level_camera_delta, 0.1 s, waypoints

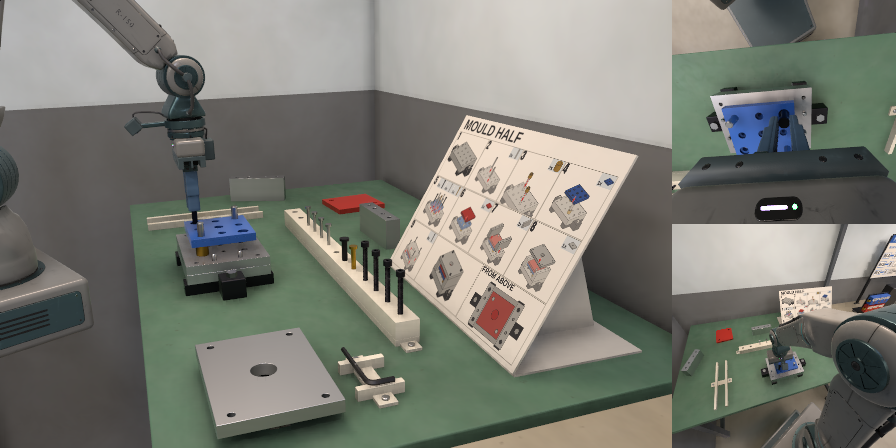R -266 289 1119, 1 100 0, -32 0 95, 16. Base. Camera 1263, -1 29 96, 100 3 0

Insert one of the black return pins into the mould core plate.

R500503500501500500484 B500500500
